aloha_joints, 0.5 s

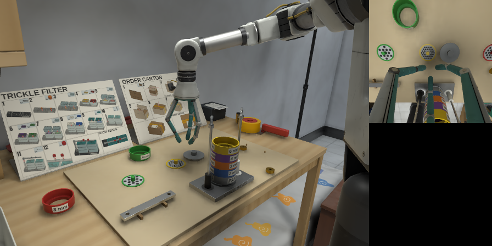R joints 46 82 -62 101 -98 76 -7, 400 -440 940, -1 1 -100, -90 -43 1, 30, tips 0 -21 199, 18 11 199, -19 11 200. Torso joints 483. Base. Camera 209 391 1301, 22 -92 -33, -97 -24 2
[0.806, 1.438, -1.090, 1.770, -1.713, 1.321, -0.119, 0.17, 0.000, -0.021, 0.199, 0.018, 0.011, 0.199, -0.019, 0.011, 0.200, 0.483, 0.000, 0.000, 0.000]

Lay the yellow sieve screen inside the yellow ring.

[0.828, 1.325, -1.161, 1.600, -1.757, 1.261, -0.177, 0.14, 0.000, -0.019, 0.199, 0.017, 0.010, 0.199, -0.016, 0.010, 0.199, 0.485, 0.000, 0.000, 0.000]
